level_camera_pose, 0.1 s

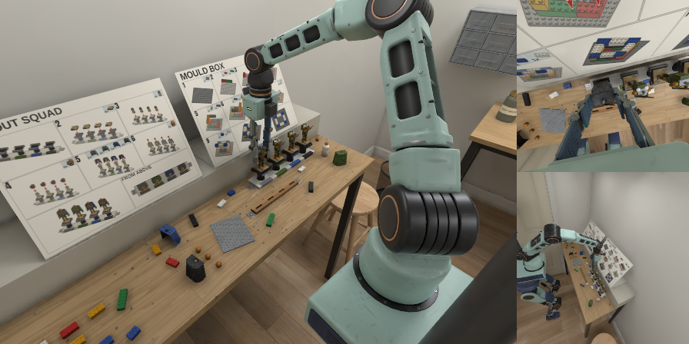R 13 499 774, 2 100 -2, 68 0 73, 45. Base. Camera 635, 1 61 79, 100 -1 0
R503625444502600498568500573045 B500500500

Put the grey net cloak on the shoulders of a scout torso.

R503624443502600498568500573036
